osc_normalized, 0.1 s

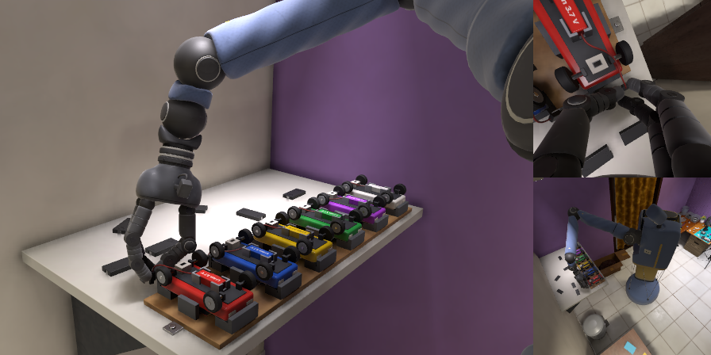R 515 -587 841, 16 36 -92, 90 32 28, 0, tips 0 -7 175, 15 17 180, -15 3 175. Base. Camera 356 109 1231, -4 -95 -31, -100 3 3

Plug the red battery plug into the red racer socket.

[0.000, 0.001, -0.003, 0.000, 0.000, 0.000, 1.00, 0.000, 0.000, 0.000, 0.000, 0.000, 0.000, 0.000, 0.000, 0.000, 0.000, 0.000, 0.000]
